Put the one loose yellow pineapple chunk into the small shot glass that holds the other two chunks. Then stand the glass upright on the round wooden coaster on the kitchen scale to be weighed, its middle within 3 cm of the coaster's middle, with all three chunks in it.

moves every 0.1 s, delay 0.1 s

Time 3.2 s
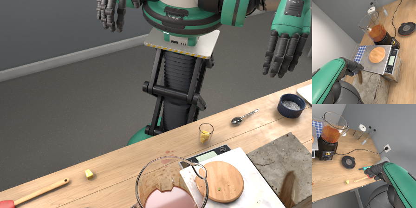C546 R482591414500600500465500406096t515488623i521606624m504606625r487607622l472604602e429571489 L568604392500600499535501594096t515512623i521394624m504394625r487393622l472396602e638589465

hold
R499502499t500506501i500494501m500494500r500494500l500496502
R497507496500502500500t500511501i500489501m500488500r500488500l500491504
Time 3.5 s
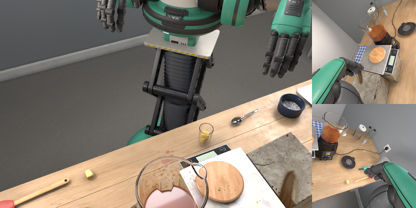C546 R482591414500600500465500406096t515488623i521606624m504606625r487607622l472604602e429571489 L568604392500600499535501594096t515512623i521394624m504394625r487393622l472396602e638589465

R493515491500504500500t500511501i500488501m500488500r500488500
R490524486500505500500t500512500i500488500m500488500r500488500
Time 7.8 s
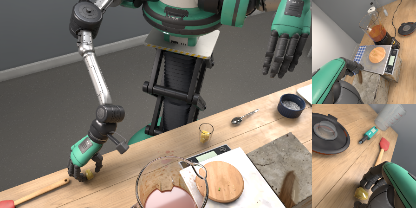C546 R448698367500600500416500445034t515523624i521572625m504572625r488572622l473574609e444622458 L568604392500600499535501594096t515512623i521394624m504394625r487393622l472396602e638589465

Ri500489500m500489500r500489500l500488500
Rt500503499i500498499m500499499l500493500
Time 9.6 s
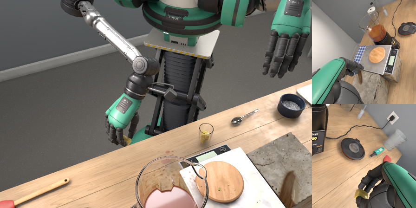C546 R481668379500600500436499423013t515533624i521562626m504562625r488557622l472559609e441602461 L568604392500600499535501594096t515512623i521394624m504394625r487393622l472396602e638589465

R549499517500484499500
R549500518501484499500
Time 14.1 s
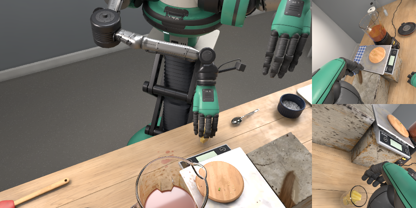C546 R541681400500600500499500400063t515508624i521586625m504586625r488587622l472589609e460625454 L568604392500600499535501594096t515512623i521394624m504394625r487393622l472396602e638589465

hold
R499495501 Lt500495501i500505501m500506500r500506500l500504502
R498489501 Lt500489501i500511501m500511500r500511500l500508504
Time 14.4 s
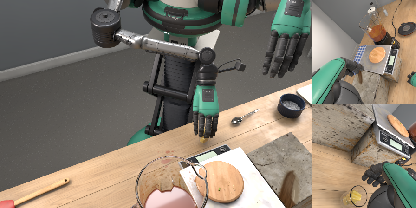C546 R541680400500600500499500400063t515508624i521586625m504586625r488587622l472589609e460625454 L568604392500600499535501594096t515512623i521394624m504394625r487393622l472396602e638589465

R492481502 L498504501500501501500t500489501i500512501m500512500r500512500l500508504
R485476504 L495511502501501502500t500489500i500511500m500511500r500511500
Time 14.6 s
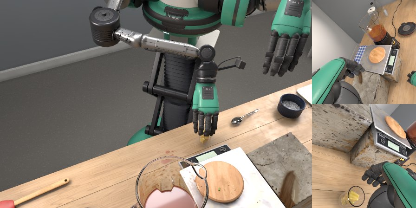C546 R540677401500600500499500400063t515508624i521586625m504586625r488587622l472588609e460624454 L568604392499600499535501594087t515504624i521403626m504402625r487401622l472401605e638589465

R472478505 L490522503502502503500t500492501i500503500m500502500r500506500l501505502
R459485507500500501500 L485531505503504504500t500498500m500501500r500501500l501505502
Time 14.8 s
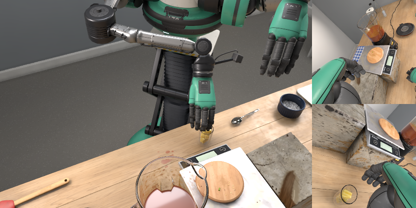C546 R536672402500600500499500400063t515508624i521586625m504586625r488587622l472588609e456622454 L567608393498600500536501593075t515498624i521409626m504408625r488407622l472404607e639591464

R452490507 L481540506503505505500t500495500i500502500m500501500r500502500
R450493508 L480546506503506507500t500485500i500508501m500506500l500502501
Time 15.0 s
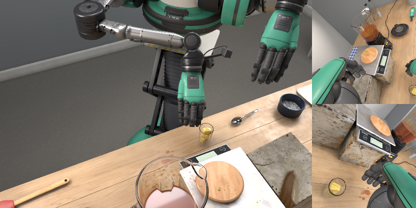C546 R527669403500600499499499400063t515508624i521586625m504586625r488587622l472588609e448620456 L563615394494600503539500592074t515496625i521408626m504407625r488408622l473407608e640596462

R450495509e457501522 L479549506504506507500t500501500i500499500m500501500
R451495508 L478549507504506507500t500504500i500499500m500502500
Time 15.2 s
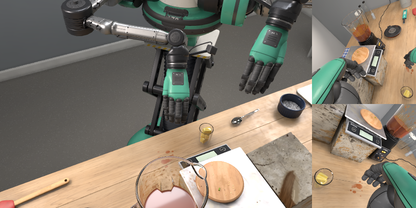C546 R516668405500600499499499400063t515508624i521586625m504586625r488587622l472588609e438619460 L559626395489599506544500590062t515489625i521413626m504410625r488410622l473408608e641606459

R452495508 L479549507504506507500
R454495507 L479550507504506507500m500501500
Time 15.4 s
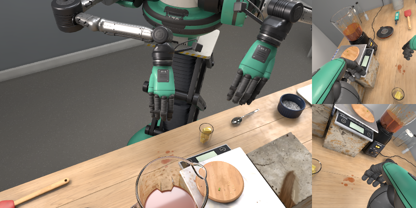C546 R505667407500600499499499400063t515508624i521586625m504586625r488587622l472588609e429619466 L554636397484598509548499588069t515494625i521410626m504410625r488410622l473409608e640622454

R460495507 L481550507504506506500
R468496506 L482549507504506507500
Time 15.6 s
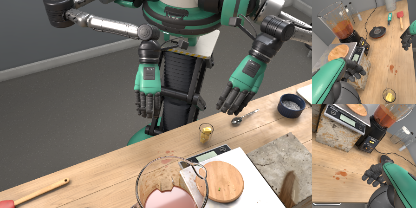C546 R496666408500600500499500400063t515508624i521586625m504586625r488587622l472588609e421619472 L549648398479597513551499586070t515496625i521410626m504411625r488410622l473409608e637635454

R478498504 L484546506503506507500
R487499502 L487542504503505505500
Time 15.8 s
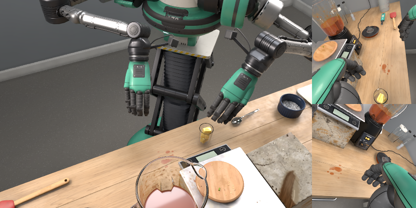C546 R489665409500600500499500400063t515508624i521586625m504586625r488587622l472588609e416618477 L545658400475595517555499583070t515496625i521410626m504411625r488410622l473409608e636643456

R494499501 L491535503502502503500
L493527502
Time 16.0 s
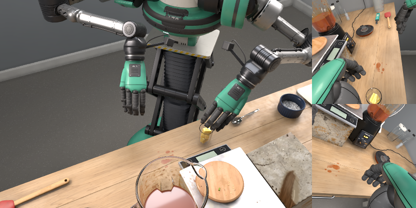C546 R487665410500600500499500400063t515508624i521586625m504586625r488587622l472588609e414618480 L543667400473594520558499581070t515496625i521410626m504411625r488410622l473409608e635648458

L495518502
L497510501
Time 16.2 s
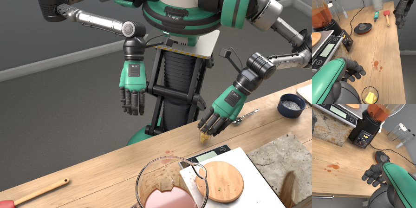C546 R487665410500600500499500400063t515508624i521586625m504586625r488587622l472588609e414618480 L541672401472594520558500581070t515496625i521410626m504411625r488410622l473409608e634651460

L499504501
L500501500
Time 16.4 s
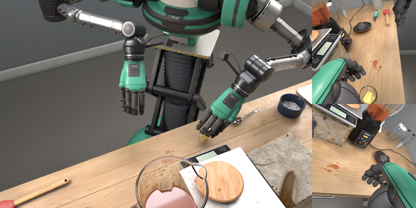C546 R487665410500600500499500400063t515508624i521586625m504586625r488587622l472588609e414618480 L541674401472594520558500582070t515496625i521410626m504411625r488410622l473409608e634652460

hold
hold
L500504500t500499500i500501500m500503500r500503500l500502501
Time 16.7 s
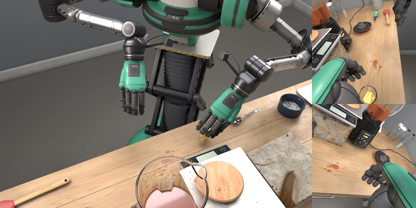C546 R487665410500600500499500400063t515508624i521586625m504586625r488587622l472588609e414618480 L541674401472594520558500582070t515496625i521410626m504411625r488410622l473409608e634652461

L500509500t500497500i500503500l500503501
L501516500r500503500
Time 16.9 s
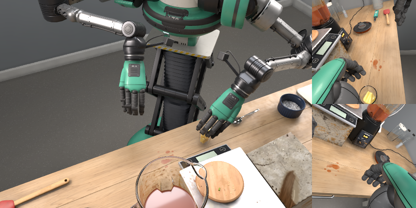C546 R487665410500600500499500400063t515508624i521586625m504586625r488587622l472588609e414618480 L541675401472594520558500582070t515496625i521410626m504411625r488411622l472409609e634652461

L501521499500501500500t500501500i500499500
L500521499t500493500i500503500m500503500
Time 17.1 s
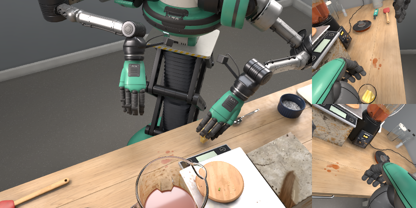C546 R487665410500600500499500400063t515508624i521586625m504586625r488587622l472588609e414618480 L541678401472594520558500582066t515494625i521413626m504413625r488413622l472411609e634653462

L500520499t500499500i500501500m500501500
L500516499t500495500i500502500m500502500
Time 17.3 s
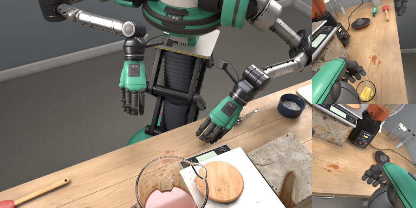C546 R487665410500600500499500400063t515508624i521586625m504586625r488587622l472588609e414618480 L541683400472594520559500581066t515494625i521412626m504414625r488414622l472412609e633654463

L500512500t500502500m500499500
L500508500
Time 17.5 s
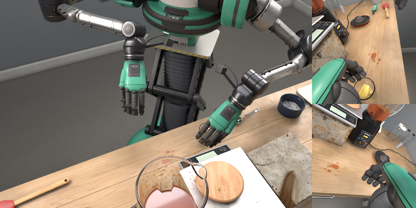C546 R487665410500600500499500400063t515508624i521586625m504586625r488587622l472588609e414618480 L541687400472594520559500581061t515491625i521414626m504415625r488414622l472412609e633655464

L501505500
hold
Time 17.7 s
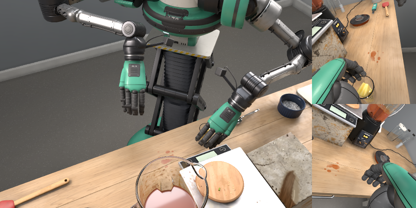C546 R487665410500600500499500400063t515508624i521586625m504586625r488587622l472588609e414618480 L541689400472594520559500581062t515491625i521414626m504415625r488414622l472412609e633656464

L500500500
hold
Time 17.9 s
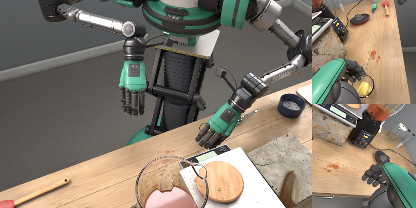C546 R487665410500600500499500400063t515508624i521586625m504586625r488587622l472588609e414618480 L541689400472594520559500581063t515492625i521414626m504414625r488414622l472412609e633656465

hold
Lt500499500i500501500m500503500r500503500l500501500
Lt500493500i500507500m500508500r500508500l500507500
L500500500t500490500i500511500m500512500r500512500l500510500
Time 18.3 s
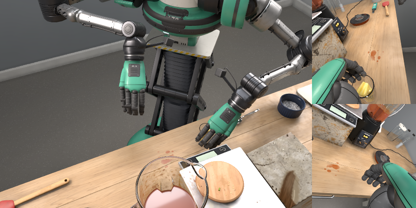C546 R487665410500600500499500400063t515508624i521586625m504586625r488587622l472588609e414618480 L541689400472594520559500581062t515492625i521414626m504416625r488415622l473413610e633656465

Lt500490500i500511500m500512500r500512500l500510499
Lt500490500i500507500m500505500r500505500l500509499
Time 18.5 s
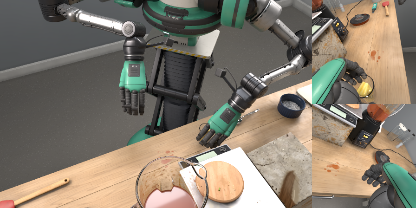C546 R487665410500600500499500400063t515508624i521586625m504586625r488587622l472588609e414618480 L541689400472594520559500581047t515485625i521422626m504424625r488423622l473420610e633656465

Lt500497500i500506500m500505500r500505500l500504500
Lt500500499i500502499m500501499r500504500l500505500
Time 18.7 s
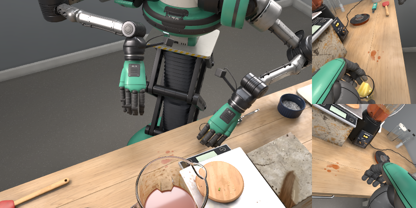C546 R487665410500600500499500400063t515508624i521586625m504586625r488587622l472588609e414618480 L541689400472594520559500581040t515482625i521426626m504427626r488427622l473425609e633656465

Lt500494498i500504499m500503499r500506500l500505500
Lt501486497i500506498m500504498l500504500
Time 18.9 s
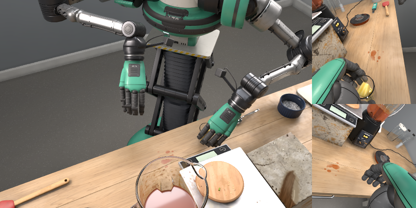C546 R487665410500600500499500400063t515508624i521586625m504586625r488587622l472588609e414618480 L541689400472594520559500581040t515483625i521427625m504428625r488430622l473427609e633656465

Lt501482497i500508499m500505499
L500498500t501484497
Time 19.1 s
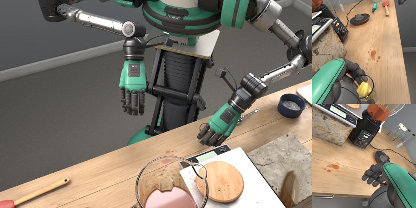C546 R487665410500600500499500400063t515508624i521586625m504586625r488587622l472588609e414618480 L541689400472594520559500581038t515481624i521428625m504428625r488432622l473430609e633656465

L500493500t501484497i500510499m500507499r500501500l500502500
L500487500t501484497i499511498m500509498r500502500l500503500
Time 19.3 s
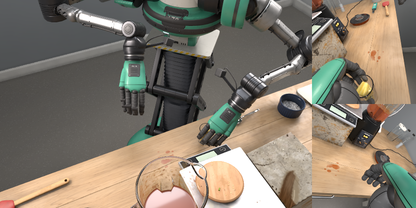C546 R487665410500600500499500400063t515508624i521586625m504586625r488587622l472588609e414618480 L541689400472594520559500581037t515479624i521427626m504427625r488433622l473430609e633656465

L500475500
L500463500
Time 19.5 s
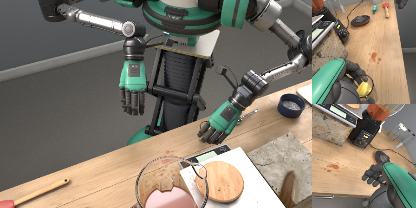C546 R487665410500600500499500400063t515508624i521586625m504586625r488587622l472588609e414618480 L541685400472594520559500581037t515480624i521428626m504428626r488434622l472432609e633655464

L500454500500498500500
L500450500500495500500
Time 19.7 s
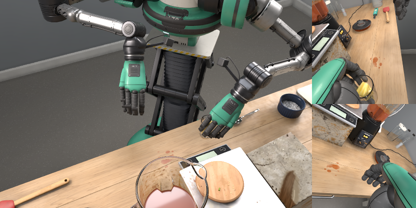C546 R487665410500600500499500400063t515508624i521586625m504586625r488587622l472588609e414618480 L541676400472594520558500581037t515480624i521428626m504428626r488435622l472433609e634653462

L500448500500494500500
L500447498500493500500
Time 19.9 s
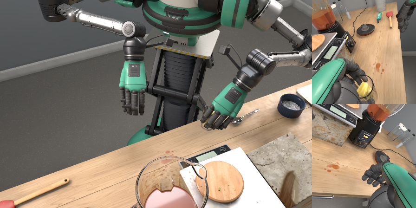C546 R487665410500600500499500400063t515508624i521586625m504586625r488587622l472588609e414618480 L541665400471594518555500584037t515480624i521428626m503428626r488435622l472433609e634650459

L500448493500492500500
L500450487500492500500
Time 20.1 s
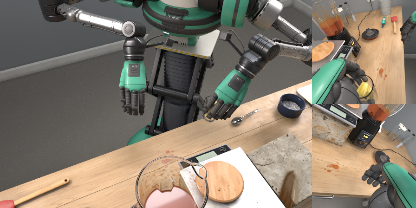C546 R487665410500600500499500400063t515508624i521586625m504586625r488587622l472588609e414618480 L541654399471594517550500587037t515480624i521428626m504428626r488435622l472433609e634646454

L500455478500492500500
L499460469500492500500
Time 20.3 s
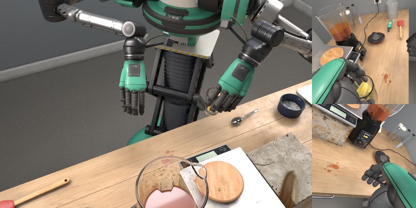C546 R487665410500600500499500400063t515508624i521586625m504586625r488587622l472588609e414618480 L541643396470594515544500590037t515480624i521428626m504428626r488435622l472433609e633641449

L498469460500492500500
L498479454499492500500
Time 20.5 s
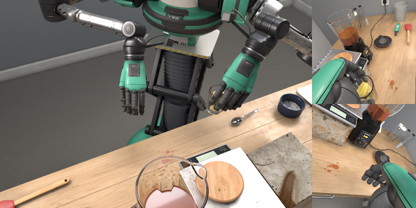C546 R487665410499600500499500400063t515508624i521586625m504586625r488587622l472588609e414618480 L541636388469594513539500592037t515480624i521428626m503428626r488435622l472433609e628638442

L499489451499492500500
L499496449499491500500
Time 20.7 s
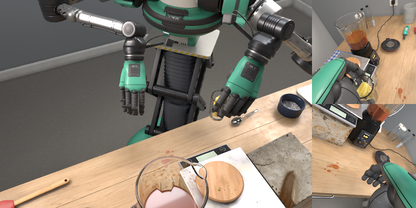C546 R487665410500600500499500400063t515508624i521586625m504586625r488587622l472588609e414618480 L541632378468594512533500594037t515480624i521428626m503428626r488435622l472433609e622638435

L499500449499491500500
L499502449499492500500
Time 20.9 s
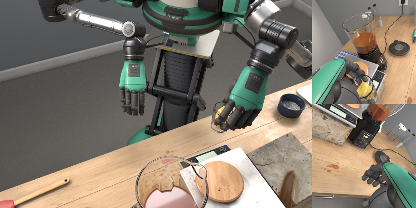C546 R487665410499600500499500400063t515508624i521586625m504586625r488587622l472588609e414618480 L540632367467594510527499596037t515480624i521428626m503428626r488435622l472433609e616638431

L499503451498492500500
L499504456498492500500
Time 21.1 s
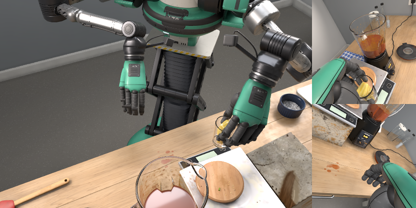C546 R487665410499600500499500400063t515508624i521586625m504586625r488587622l472588609e414618480 L540632356467594508521499598037t515480624i521428626m503428626r488435622l472433609e610637427

L499507465
L500510474499497500500
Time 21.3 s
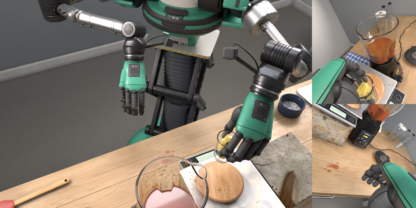C546 R487665410500600500499500400063t515508624i521586625m504586625r488587622l472588609e414618480 L540633347467594506516499599037t515480624i521428626m503428626r488435622l472433609e605636424

L501510483
L501508491
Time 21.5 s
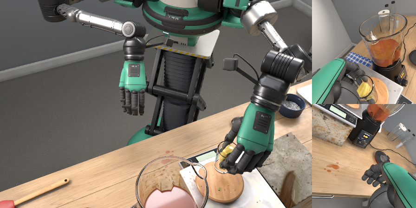C546 R487665410500600500499500400063t515508624i521586625m504586625r488587622l472588609e414618480 L540636342467594506515499599037t515480624i521428626m503428626r488435622l472433609e602636422

hold
L500501500
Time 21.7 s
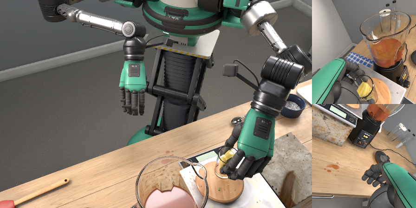C546 R487665410500600500499500400063t515508624i521586625m504586625r488587622l472588609e414618480 L540637340466594505515500599037t515480624i521428626m503428626r488435622l472433609e601636422

hold
hold
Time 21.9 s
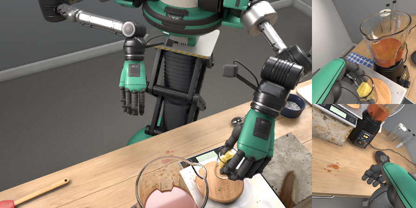C546 R487665410500600500499500400063t515508624i521586625m504586625r488587622l472588609e414618480 L540637340466594505515500599037t515480624i521428626m503428626r488435622l472433609e601636422

hold
L501501500
L501503500
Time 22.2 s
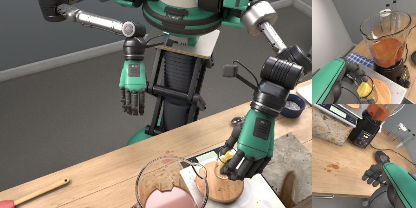C546 R487665410500600500499500400063t515508624i521586625m504586625r488587622l472588609e414618480 L540637340466594505515500599037t515480624i521428626m503428626r488435622l472433609e601636422

L501505500
L501505500
